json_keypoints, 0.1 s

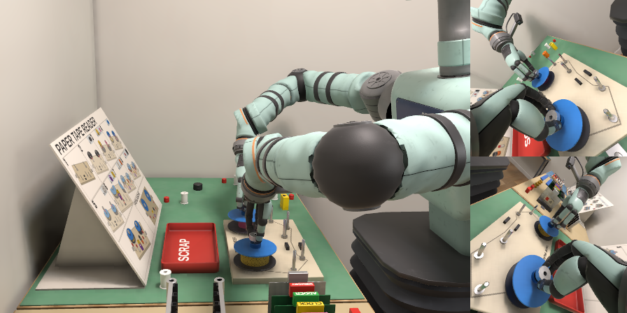R 412 -186 74, 0 -1 -100, 28 96 -1, 16, tips 9 25 104, 17 55 104, 4 53 103. L 408 -13 75, 0 1 -100, -8 100 1, 17, tips 13 -27 103, 18 -55 105, 3 -56 104. Base. Camera 530 802 438, -9 -97 -25, -100 8 3
{"right": {"points": [411.7, -184.2, 194.1, 406.7, -203.2, 74.3, 416.8, -168.4, 73.9], "thumb": [8.8, 24.9, 103.5], "index": [17.0, 54.8, 104.4], "middle": [3.7, 52.7, 103.3]}, "left": {"points": [407.7, -14.6, 195.2, 406.8, 4.9, 75.4, 409.7, -31.6, 75.0], "thumb": [13.4, -26.6, 103.3], "index": [18.1, -55.3, 104.7], "middle": [2.9, -56.1, 104.2]}, "base": [0.0, 0.0, 0.000]}

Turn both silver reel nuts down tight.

{"right": {"points": [409.6, -183.1, 193.6, 401.9, -192.7, 73.7, 415.8, -176.3, 73.5], "thumb": [17.8, 47.9, 94.5], "index": [17.0, 40.8, 99.4], "middle": [3.7, 48.7, 102.3]}, "left": {"points": [408.7, -15.2, 195.7, 413.2, -4.1, 75.9, 405.9, -24.2, 75.6], "thumb": [15.4, -52.6, 91.3], "index": [17.1, -36.4, 97.7], "middle": [3.9, -46.1, 101.2]}, "base": [-0.1, 0.0, 0.000]}
